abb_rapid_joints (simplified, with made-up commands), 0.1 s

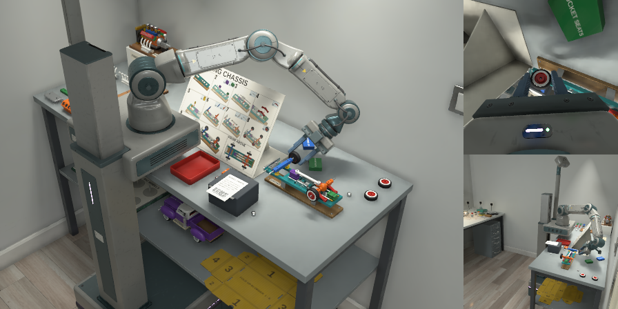R joints 35 72 -30 64 12 94 109, 341 -407 75, -61 42 -68, -3 -86 -51, 43. Torso joints 579. Base. Camera -931 -1278 1134, 61 56 -57, 68 -74 0
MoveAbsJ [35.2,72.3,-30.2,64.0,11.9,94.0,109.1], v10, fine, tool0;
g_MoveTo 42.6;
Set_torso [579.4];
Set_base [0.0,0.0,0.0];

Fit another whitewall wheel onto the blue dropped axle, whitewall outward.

MoveAbsJ [35.2,71.6,-30.5,66.2,11.5,92.4,108.4], v100, fine, tool0;
g_MoveTo 31.6;
